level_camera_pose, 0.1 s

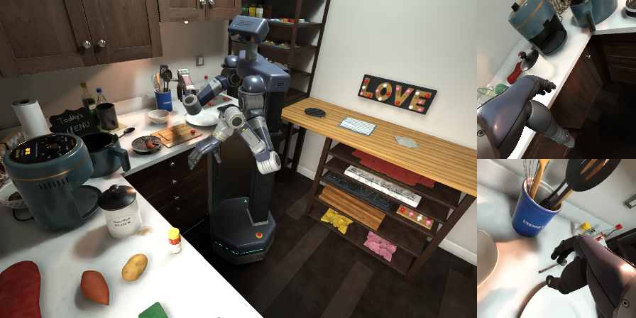R -389 672 1741, 0 100 0, -33 0 94, 32, tips 15 23 125, 24 70 125, 6 70 125, -10 40 66, -21 39 59. L -110 608 860, 0 100 0, 97 0 25, 96, tips 15 12 123, 21 -106 124, 4 -106 125, -13 -107 122, -28 -104 102. Base. Camera 818, 3 56 83, 100 -5 0
R403668685500600500467500594032t500500500i500500500m500500500r500500500l500500500 L473652465500600500597500525096t500500500i500500500m500500500r500500500l500500500 B500500500

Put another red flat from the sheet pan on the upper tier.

R409668698500600501487499599031t500499500
